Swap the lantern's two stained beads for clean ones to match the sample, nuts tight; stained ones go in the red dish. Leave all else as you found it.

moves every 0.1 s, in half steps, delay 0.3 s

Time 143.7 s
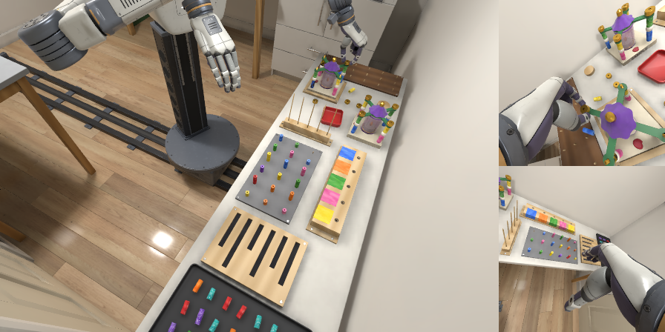C554 R485611404500600500560500420096t515488623i521606624m504606625r487607622l472604602e395588395 L601654488500600499406500533007t515468624i515438625m507455562r490458556l478458551e575591577

L500500500503384500500
L500502500503390500500
L499502498504406502500
L499500498502430503500
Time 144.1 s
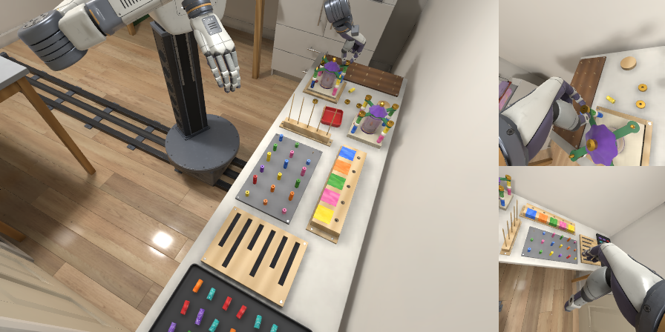C554 R485611404500600500560500420096t515488623i521606624m504606625r487607622l472604602e395588395 L601654488500600499411500454007t515468624i515438625m507455562r490458556l478458551e579593557

L500500500501462502500e503458468
L500498500
Re501500502 L500494500e501466492
hold
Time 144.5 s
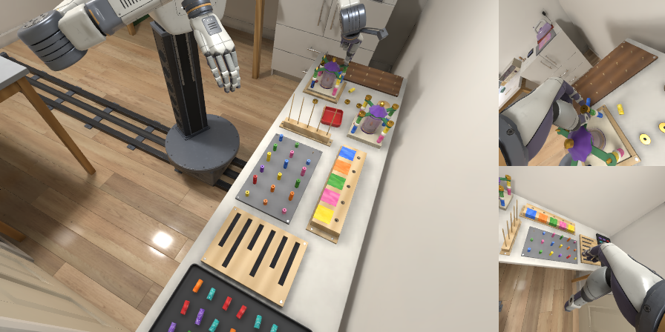C554 R485611404500600500560500420096t515488623i521606624m504606625r487607622l472604602e395588395 L601654488500600499453500412007t515468624i515438625m507455562r490458556l478458551e580593546

L500496500
hold
hold
hold
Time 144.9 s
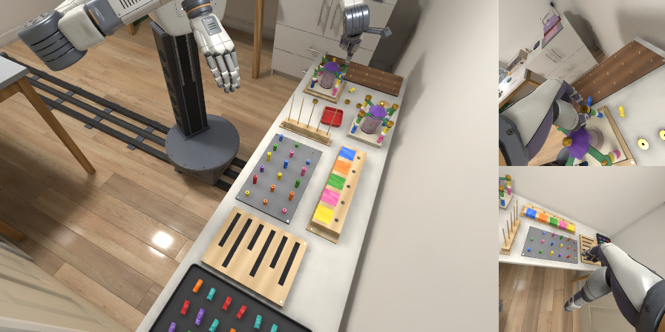C554 R485612404500600500560500420096t515488623i521606624m504606625r487607622l472604602e395588395 L601653488501600500455500411007t515468624i515438625m507455562r490458556l478458551e580589545

hold
L500492500
L501482502e500488500
L508472504500504500500e500480503
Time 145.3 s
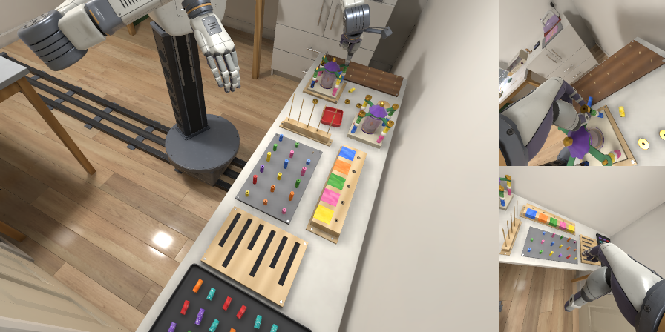C554 R485611404500600500560500420096t515488623i521606624m504606625r487607622l472604602e395588395 L601653488500600500455500411007t516468624i515438625m507455562r490458556l478458551e580589545

L517472509500508500500
L538486523500520500500
L560504534500530500500
L573530542500536500500
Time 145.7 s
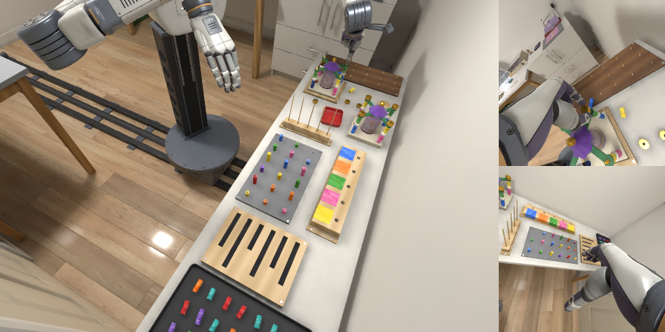C554 R485612404500600500560500420096t515488623i521606624m504606625r487607622l472604602e395587395 L602649489500600500453500412007t516468624i515438625m507455562r490458556l478458551e580586547

L573552542500536500500
L562570538500532500500
L551582529500526500500e497520522
L533584520499518498500e499518506
